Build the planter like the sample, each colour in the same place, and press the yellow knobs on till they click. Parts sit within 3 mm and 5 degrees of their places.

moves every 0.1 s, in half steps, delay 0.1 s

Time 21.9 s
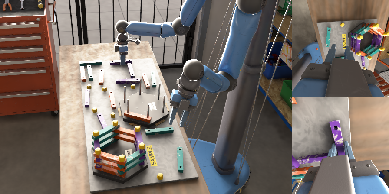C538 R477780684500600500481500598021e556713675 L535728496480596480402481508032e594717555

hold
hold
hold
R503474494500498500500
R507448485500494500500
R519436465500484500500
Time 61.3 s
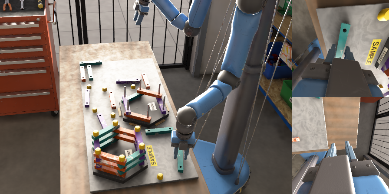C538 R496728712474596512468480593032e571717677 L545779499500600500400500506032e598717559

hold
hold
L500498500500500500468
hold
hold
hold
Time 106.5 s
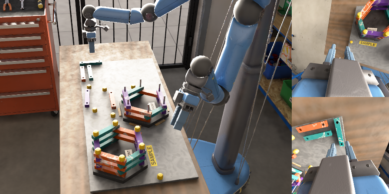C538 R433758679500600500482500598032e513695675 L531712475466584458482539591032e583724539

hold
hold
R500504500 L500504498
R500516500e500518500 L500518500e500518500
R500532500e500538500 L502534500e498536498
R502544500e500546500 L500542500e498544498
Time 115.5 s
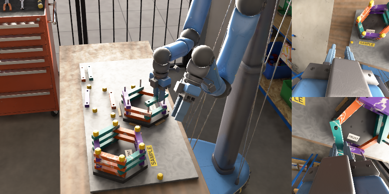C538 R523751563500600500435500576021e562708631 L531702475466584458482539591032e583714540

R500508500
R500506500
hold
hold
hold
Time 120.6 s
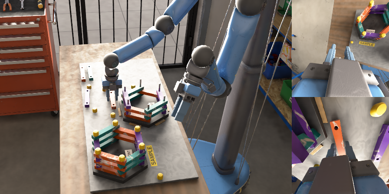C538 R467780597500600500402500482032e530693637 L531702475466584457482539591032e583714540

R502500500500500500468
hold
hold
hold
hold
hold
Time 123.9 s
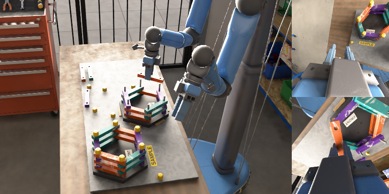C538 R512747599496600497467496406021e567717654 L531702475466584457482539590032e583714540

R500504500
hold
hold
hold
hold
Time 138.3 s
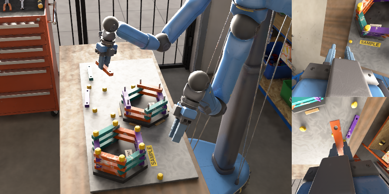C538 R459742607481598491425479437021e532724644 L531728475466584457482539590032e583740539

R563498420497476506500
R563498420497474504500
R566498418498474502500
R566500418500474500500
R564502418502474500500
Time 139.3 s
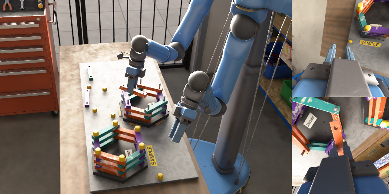C538 R494744562488598486463482409021e546724625 L531728475466584457482539590032e583740539

R526518468510490492500
R513518486508494491500
R503514496507498493500
R500508502
R500502502
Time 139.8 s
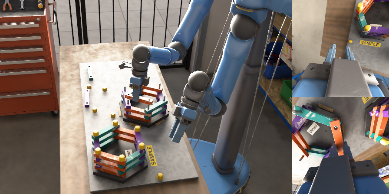C538 R497748558494600493467491406021e546720621 L531728475466584457482539591032e583740539

hold
hold
hold
R500502502
R498506502502500498500
R498508500505500497500
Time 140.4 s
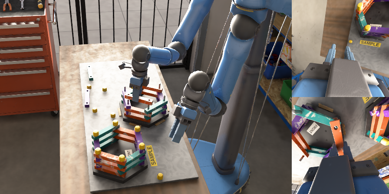C538 R497748558494600493466492406021e546720621 L531728475466584458482539591032e583740539

R500508500505500495500
R502510500505500495500
R500510500505500497500
R500510500505500497500
R500510500505500497500
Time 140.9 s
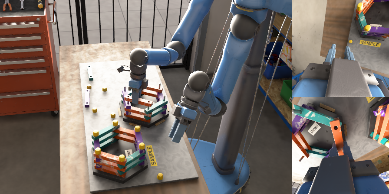C538 R497751558498600498466498406021e544718619 L531728475466584458482539591032e583740539

R500510500
R500510500
R502510500
R502510500
R500510500
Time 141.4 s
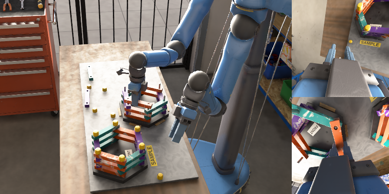C538 R497754558500600500466500406021e544718619 L531728475466584457482539591032e583740539

R500510500
R500510500
R500508500
R500504500
hold
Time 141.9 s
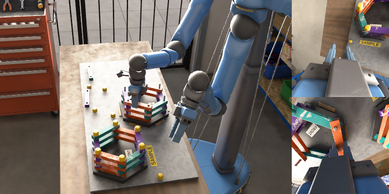C538 R497757558500600500466500406021e545718619 L531728475466584457482539590032e583740539

hold
R500500500500500500511
hold
hold
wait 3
R500488502
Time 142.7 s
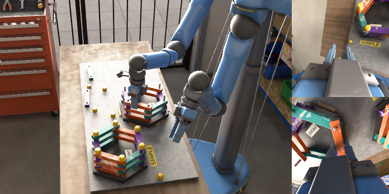C538 R497757558500600500466500406032e545718619 L531728475466584458482539591032e583740539

R502464502498500502500
R497448508491502506500
R488448520483506515500
R472460542481512517500
R458474566483518513500
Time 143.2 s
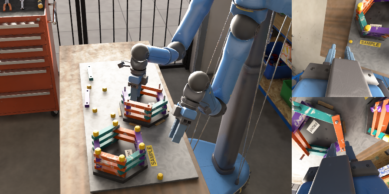C538 R494746563490599489462486408032e546723624 L531728474466584458482539591032e583740539

R447488582488524508500 L500498502
R444500585493526505500
R442508585498526502500
R444512583500526498500
R444512583503524496500
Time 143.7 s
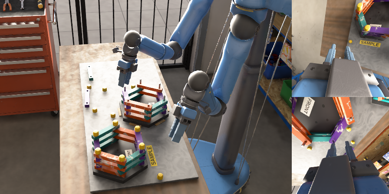C538 R478746586483598486442479421032e542728637 L531728475466584458482539591032e583740539

R444516585505524497500
R444518585505526495500
R446520584506526491500
R444520583506524489500
R445520581506524487500
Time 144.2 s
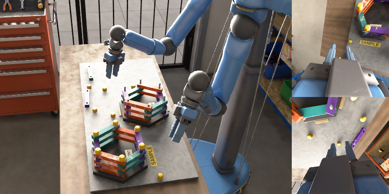C538 R463751609488599494424487436032e534727646 L531728475466584457482539591032e583740539

R447522580507524485500
R447524580507524483500
R447524580504524487500
R447524580503524494500
R449528582502524500500
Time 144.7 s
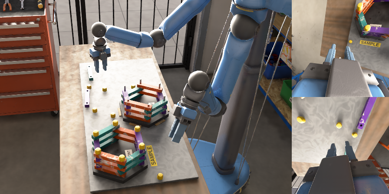C538 R448758632501600500410501456032e522719653 L531728475466584458482539591032e583740539

R449530582500524502500
R447530578500524502500
R450532574502522502500
R458530564502518502500
R471528546500514500500
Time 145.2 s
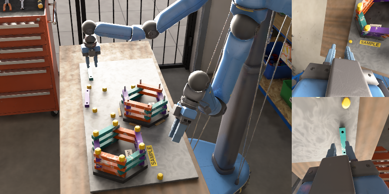C538 R434767653500600500403500476032e513711663 L531728475466584457482539591032e583740539

R484518523500508500500
R495506507
R500500502
hold
hold
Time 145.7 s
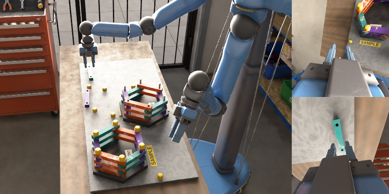C538 R432770656500600500402500479032e511708664 L531728475466584458482539591032e583740539

R500516500
R500530502
R500536502
R500534500
R500530500
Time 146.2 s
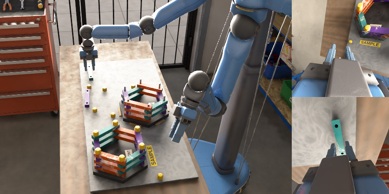C538 R432777656500600500402500479032e510707664 L531728475466584457482539590032e583740539

R500522500
R500510500
hold
hold
R502500500500500500468
hold
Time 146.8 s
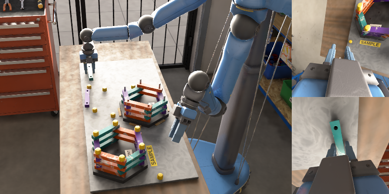C538 R432780656500600500402500479032e510707664 L531728475466584457482539590032e583740539

hold
hold
hold
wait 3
R500494500 L500496500
R500484500e502488500 L500486500e500486500
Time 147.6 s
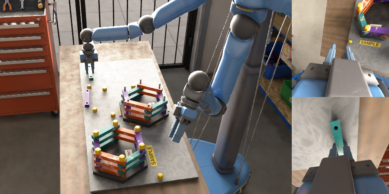C538 R432780656500600500402500479021e510707664 L531728475466584458482539591032e583740539

R500470500e502470500 L502470500e502470502
R500458500e502462500 L502456500e500460500
R502450500e504464501 L502452500e495458495
R502452500e504466501 L500452500e495458495
R500458500e502464500 L500458500e498460498
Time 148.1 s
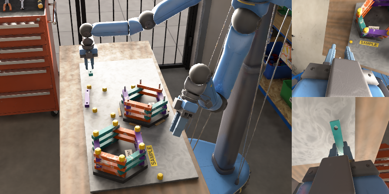C538 R432770656500600500402500479021e510698664 L531717475466584457482539590032e582730538

R500464500e500462500 L500466500e502464502
R500466500e500462500 L500466500e504464503
R500462500e502462500 L502462500e502462500
R500460500e502464500 L502460500e500462500
R502462500e502464500 L502464500e502462502
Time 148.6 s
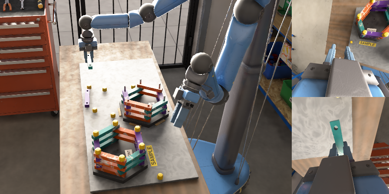C538 R432759656500600500402500479021e510687664 L531707475466584457482539591032e582719538

R502464500e500462500 L500464500e502462502
R500470500e498458500 L500470500e505464507
R500484500e498468500 L500484500e506476509
Re500488500
hold
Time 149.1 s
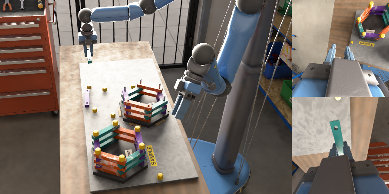C538 R432752656500600500402500479021e510679664 L531700475466584458482539591032e583712540

hold
hold
R502494498500502500500
R515482484500508502500
R534470468500516500500
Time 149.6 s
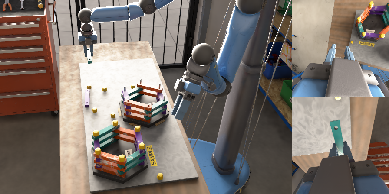C538 R432751656500600500402500481021e512682663 L531700475466584457482539591032e583712539

R556472449500526500500
R569476433500534500500
R576484426500536498500
R576488426500536498500
R576492426498538498500
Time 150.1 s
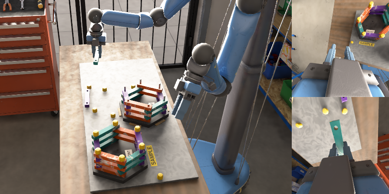C538 R449745639499600500400499509021e528697657 L531700475466584457482539590032e583712539

R576494426498538500500
R576496426500538500500
R576498428500536498500
R576500428498536498500
R576500426498536500500
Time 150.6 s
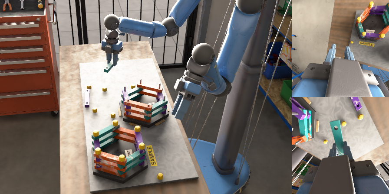C538 R470744619499600500410499543021e542705651 L531700475466584457482539590032e583712539

R576502426500538500500
R574506428500536498500
R566510437498532498500
R556510447498528500500
R542514461500520500500
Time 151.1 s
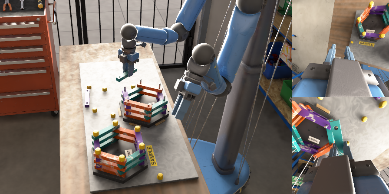C538 R490746600500600500429500570021e552709646 L531700475466584457482539591032e583712539

R525514476500512500500
R510508490498506500500
hold
R500500500
hold
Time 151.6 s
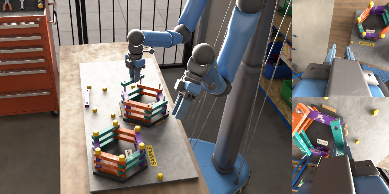C538 R495748596500600500435500576021e554709646 L531700475466584457482539591032e583712539

hold
R502502500
R502506502502500500500
R500508502
R500508500
R500510500
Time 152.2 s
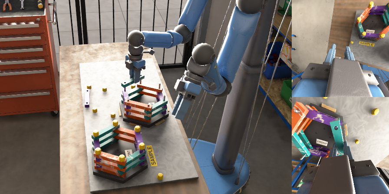C538 R495750596500600501435499576021e554709646 L531700475466584458482539591032e583712539

R500510500
R500510500
R502510500
R502510500
R500510500
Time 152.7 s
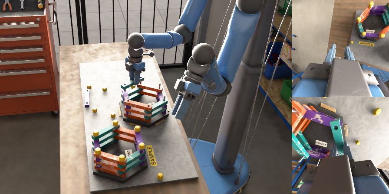C538 R495753596500600501435499576021e555710646 L531700475466584457482539591032e583712539

R500510500
R500510502
R500510502
R500510500
R500510500
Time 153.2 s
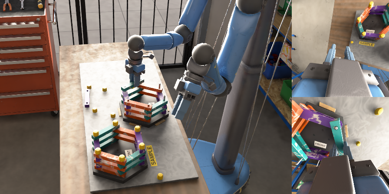C538 R495756596500600501435499576021e555710647 L531700475466584457482539591032e583712539

R500508500
R500504500
hold
hold
R500500500500500500511
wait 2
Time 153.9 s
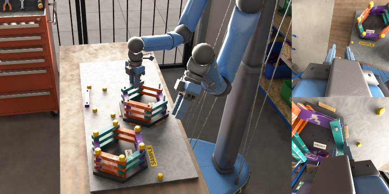C538 R495757596500600500435499576021e555710647 L531700475466584457482539591032e583712539

hold
hold
hold
R502490500
R502474500
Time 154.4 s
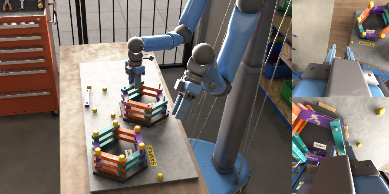C538 R495757596500600500435499576032e555710647 L531700475466584458482539591032e583712539

R500456500
R500440500
R500438500498500502500
R500448500495500505500
R500466500495500505500
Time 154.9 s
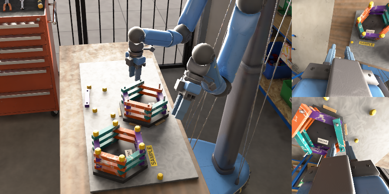C538 R495742596497600498435500576032e554709646 L531700475466584458482539591032e583712539

R502486500497500504500
hold
hold
hold
B500504500
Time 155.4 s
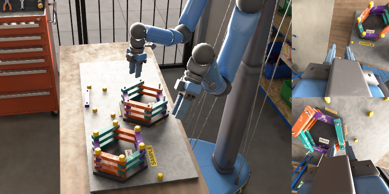C538 R495741596496600497435500576032e555709646 L531700475466584457482539591032e583712539

B500513500
B501525500
B501531500
B500529501
B500519501
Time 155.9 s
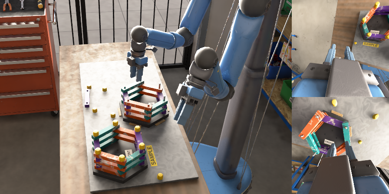C538 R497741583496600497435500576032e557709634 L533700462466584458482539591032e585712527

hold
hold
hold
hold
hold
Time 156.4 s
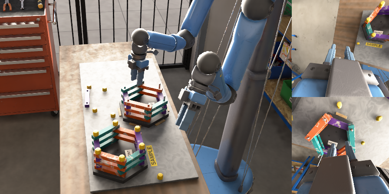C538 R497741584496600497435500576032e557709632 L533699463466584457482539590032e585712526

hold
hold
hold
hold
hold
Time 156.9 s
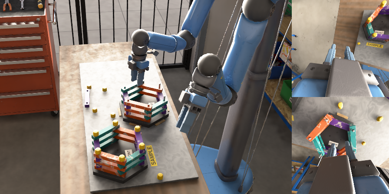C538 R497741581496600497435499576032e557709632 L534700460466584458482538591032e586712525

R488482510495494505500
R474464509492488511500
R453454510494480513500
R437452513496472511500
R427456519498468510500
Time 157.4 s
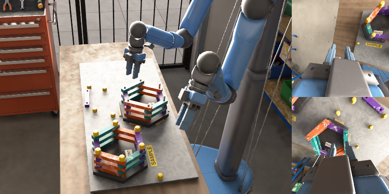C538 R488731585488599491424497565032e552708633 L534700461466584457482539590032e586712526

R424460525503468509500
R424464527505468505500
R424466527506468503500
R427466523508468501500
R429468522508468499500
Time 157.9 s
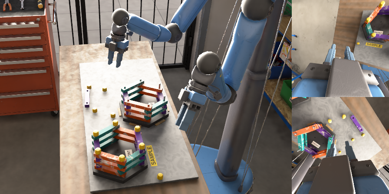C538 R466721591487599491408492538032e537699630 L534700461466584457482539590032e586712526

R429472522509468494500
R431476520510470490500
R436478519510472488500
R439480521508474487500
R435482521505472493500
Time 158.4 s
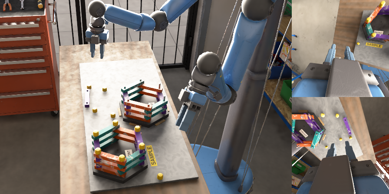C538 R448715597499600498401500510032e518680628 L534700461466584457482539590032e586712526

R433486522502470498500
R446494517502476502500
R463502512502484502500
R483504505500490502500
hold
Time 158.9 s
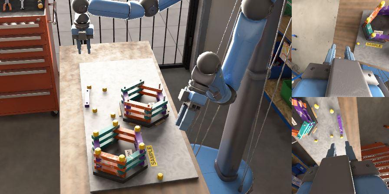C538 R435714601500600499400500490032e509665629 L534700461466584457482539590032e586712526

hold
R500500500
hold
hold
hold
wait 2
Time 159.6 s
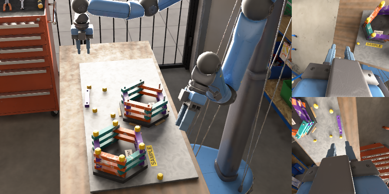C538 R435714601500600499400500490032e509665629 L534700461466584457482539590032e586712526

R502500498
hold
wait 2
R500502500 L500502500
R500508500e498506500 L500508500e500510500
R500518500e498516500 L502518500e500520500
